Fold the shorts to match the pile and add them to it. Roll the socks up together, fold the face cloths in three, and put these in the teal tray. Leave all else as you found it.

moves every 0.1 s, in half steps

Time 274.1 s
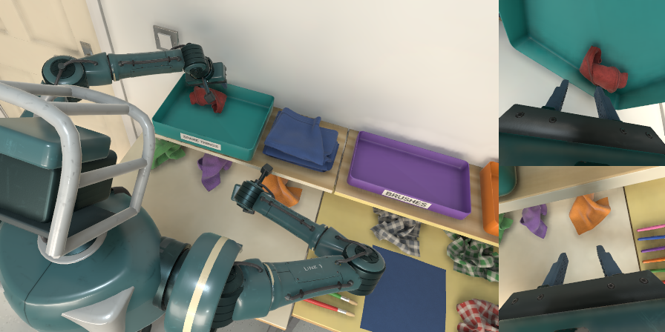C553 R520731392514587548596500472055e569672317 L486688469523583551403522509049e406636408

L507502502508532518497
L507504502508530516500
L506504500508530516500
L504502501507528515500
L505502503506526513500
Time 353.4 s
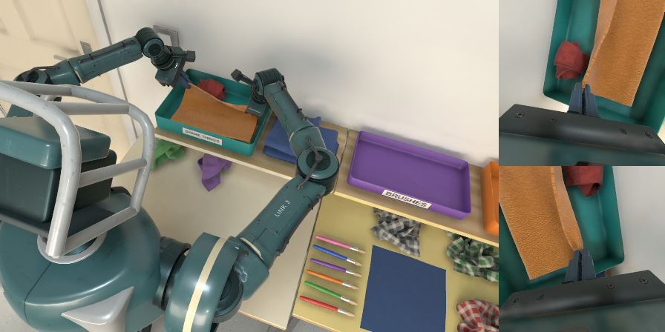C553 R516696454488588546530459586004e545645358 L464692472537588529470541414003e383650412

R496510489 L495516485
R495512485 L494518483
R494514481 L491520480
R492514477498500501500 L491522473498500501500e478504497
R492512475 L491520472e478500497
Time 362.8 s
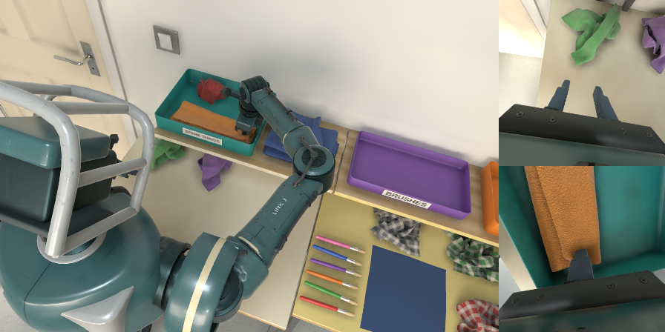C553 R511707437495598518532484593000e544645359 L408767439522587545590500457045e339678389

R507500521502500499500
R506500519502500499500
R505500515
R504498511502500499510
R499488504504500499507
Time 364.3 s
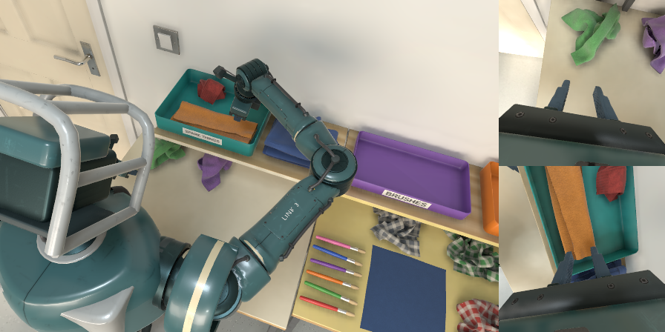C553 R505682434490593535531469590033e550635352 L408767439522587545590500457045e339678389

hold
R500500500500500500500
hold
R499500496 L500502500
R498502486501498502500 L499504504500502500500
R495502472502498506504 L501508510
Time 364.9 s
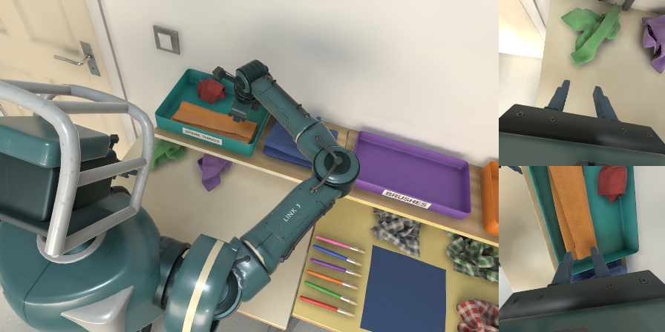C553 R505682432489593536531469590033e551635350 L408767440522587545590500456045e339678389

R491504454503496509500e532500464 L499512517502504499500
R489506442504496513507 L501514521502506499500
R488506430505494515500 L498518526502506499500
R488508424503494516503 L501518527502508499500e518500515
R490512423504494518500 L501520527500508500500
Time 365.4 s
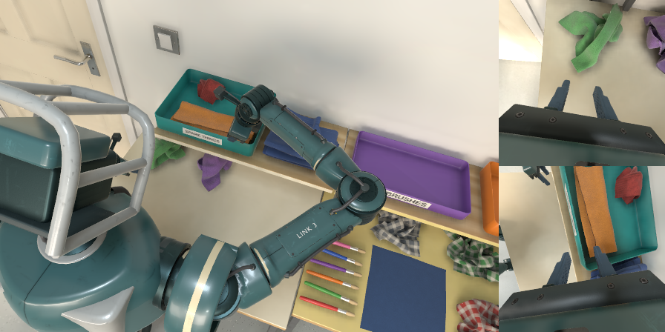C553 R501684415476589539531469590044e561637338 L408772446525586545587500451045e342679391

R491516427504494518504 L499518530501506497500
R494524437503494522500 L499520530501506497500
R498534448501492527503 L499520528502508499500
R505542458497492530500 L501520529502508499500
R507546464497492530503 L499520528500506500500
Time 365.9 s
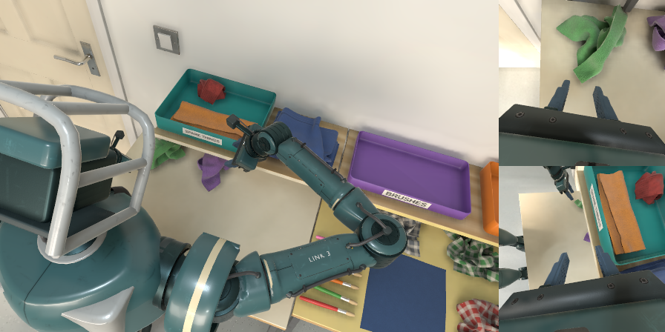C553 R501692400454580538532475591054e570647321 L408777454529585544584500445045e348680394

R508544466497492528500e517534448 L500518525500506500500
R507540470498494526500e511524456 L499516523502506499500
R505532477499496521500e506524466 L500514519502504499500
R503526482499496515500e505522475 L500510513502504499500
R503514491499498509500e502512487 L499504509
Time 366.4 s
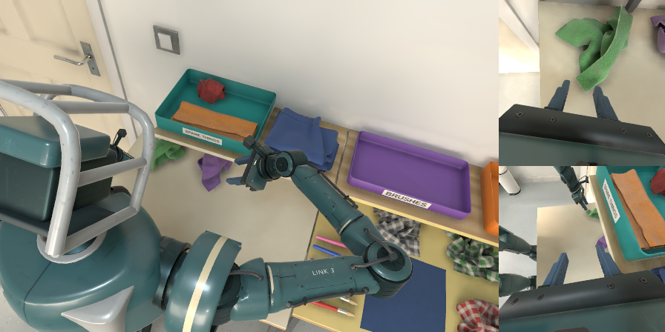C553 R502701394438570535532482593054e573655310 L408781458531585543581500442045e353681397

Re499504498
hold
hold
L511508503500500500510
L523516507500500500516
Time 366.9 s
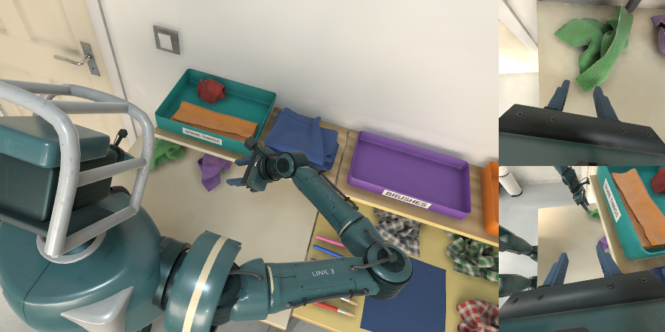C553 R502701393437570535532483593054e573655310 L410782459531585543581500441050e355681398

L526524508
L521528506
L512530504
L506530506
L501520504
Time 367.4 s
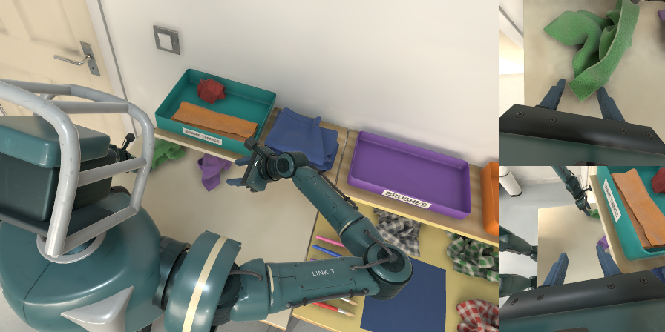C553 R502701394437570535532483593054e573655310 L414790461531585543581500442061e363686399

hold
L500500500
hold
hold
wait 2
L500502500
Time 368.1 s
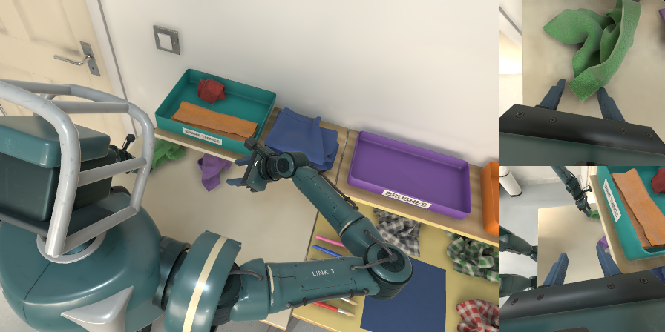C553 R502701394437570535532483593054e573655310 L414790461531585543581500442061e364687399

hold
hold
hold
L500500500500500500491
hold
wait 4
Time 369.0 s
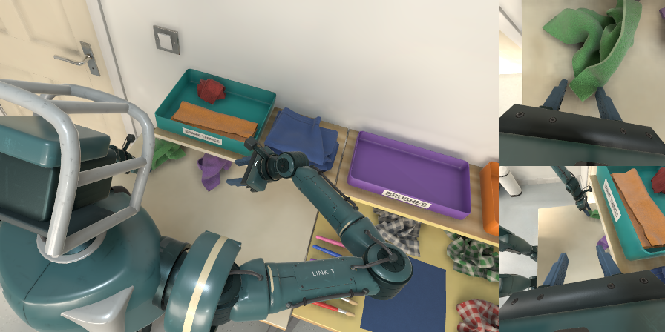C553 R502701394437570535532483593054e573655310 L414790461531585543581500442052e364687399

L500500500500500500490
hold
L501500502500500500497
hold
hold
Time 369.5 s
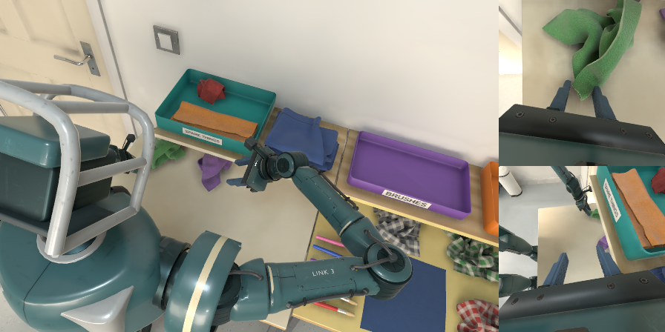C553 R502701394437570535532483593054e573655310 L414790461531585543581500442041e364687399

L500500500500500500494
hold
hold
hold
hold
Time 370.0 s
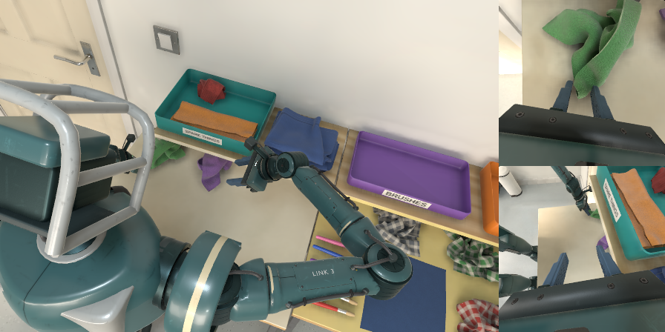C553 R502701394437570535532483593054e573655310 L414790461531585543581500442035e364687399

hold
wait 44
L500500500500500500491
hold
hold
L501500502
